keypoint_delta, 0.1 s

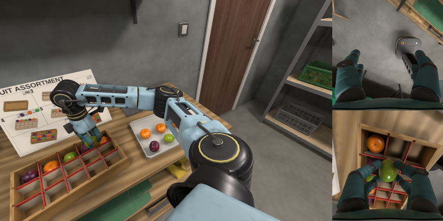R -297 439 371, -1 100 4, 81 4 -59, 23, tips 19 -19 131, 19 20 131, -19 23 131, -19 -22 131. L -416 260 -302, 0 100 0, 46 0 89, 112, tips 19 66 131, 19 -66 131, -19 -66 131, -19 66 131. Base. Head -62 38. Camera 556, 0 61 79, 100 0 0

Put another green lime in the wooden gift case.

R447499450515502489489500503t500507498i500489497m500486496r500513496 L500500500500500500500500500 B500500500 E501500
